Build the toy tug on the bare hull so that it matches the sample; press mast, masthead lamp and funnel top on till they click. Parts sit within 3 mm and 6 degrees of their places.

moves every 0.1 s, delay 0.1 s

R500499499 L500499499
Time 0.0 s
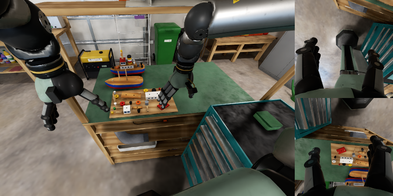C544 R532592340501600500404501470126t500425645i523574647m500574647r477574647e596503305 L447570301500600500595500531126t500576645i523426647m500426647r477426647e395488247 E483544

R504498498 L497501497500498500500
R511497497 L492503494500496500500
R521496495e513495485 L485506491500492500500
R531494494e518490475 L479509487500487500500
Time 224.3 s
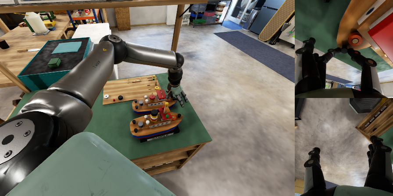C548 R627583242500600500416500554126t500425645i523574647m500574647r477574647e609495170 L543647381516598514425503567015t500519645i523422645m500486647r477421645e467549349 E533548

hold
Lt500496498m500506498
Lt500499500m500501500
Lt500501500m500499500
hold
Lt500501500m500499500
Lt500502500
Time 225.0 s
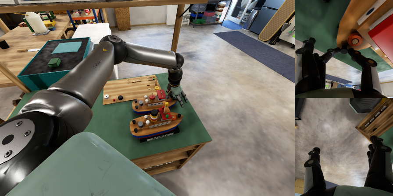C548 R627583242500600500416500554126t500425645i523574647m500574647r477574647e609495170 L543648381516598514425503567019t500520645i523422645m500484647r477421645e467549349 E533548

Lt500505500m500496500
Lt500506500i500489494m500493500r500489494
Li500486492r500484490
Lt500502500i500486492r500483489
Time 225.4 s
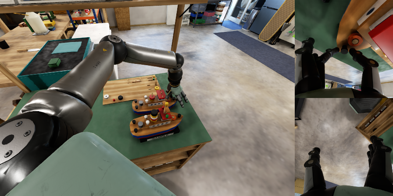C548 R627583242500600500416500554126t500425645i523574647m500574647r477574647e609495170 L543648381516598514425503567027t500524645i523417643m500479647r477416643e467549349 E533548

Li500487491r500487491
Li500489491r500491493
L499495499i500492493r500494495
L499486499i500495496e503491499
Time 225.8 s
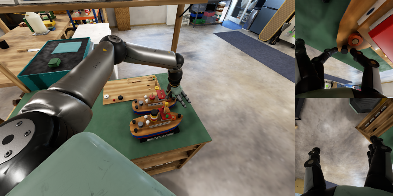C548 R627583242500600500416500554126t500425645i523574647m500574647r477574647e609495170 L543648381516598514425503567031t500526645i523402632m500477647r477400631e466549349 E533548

L497475500i500497498r500496497e499483499
L492462500
L483455500r500498498
L473455501500499500500
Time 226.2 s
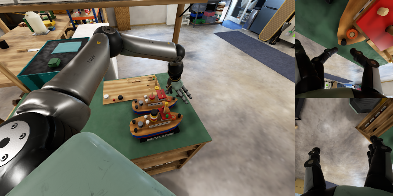C548 R626583242500600500416500554126t500425645i523574647m500574647r477574647e608495170 L541635381516598514425503567031t500526645i523397629m500477647r477398629e464542349 E533548

L462464502500498500500
L454473502500498500500
L448483503499498500500
L446492503499498500500e455498495
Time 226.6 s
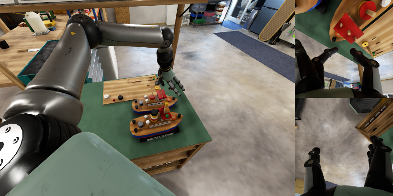C548 R627583242500600500416500554126t500425645i523574647m500574647r477574647e609495170 L524620382517597515424503565031t500526645i523397629m500477647r477397629e447534349 E533548

L446498503499498501500e454499492
L446503502500498501500
L445506502500498500500
L446509502500498500500
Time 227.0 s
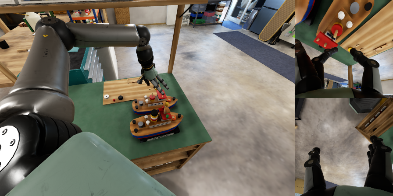C548 R627583242500600500416500554126t500425645i523574647m500574647r477574647e609495170 L501621383516598515422503562031t500526645i523398629m500477647r477397629e426535345 E533548

L447512502499497500500
L448514502
L449516502500498500500
L449518502500498500500
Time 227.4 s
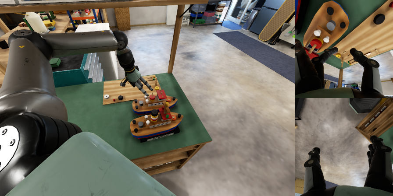C548 R627583243500600500416500554126t500425645i523574647m500574647r477574647e609495170 L477627384516598514420504560031t500526645i523398629m500477647r477397629e407542338 E533548

L450519502500498500500
L450521501500498501500
L451523501500498501500
L452526502500498500500
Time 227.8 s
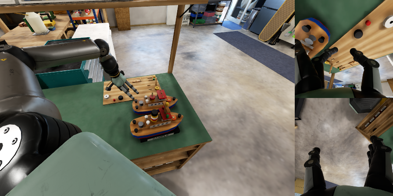C548 R627583243500600500416500554126t500425645i523574647m500574647r477574647e609495170 L456636384515598514418504557031t500526645i523398629m500477647r477397629e393549328 E533548

L458526501500498500500
L465524501
L476519501501499500500
L487514499
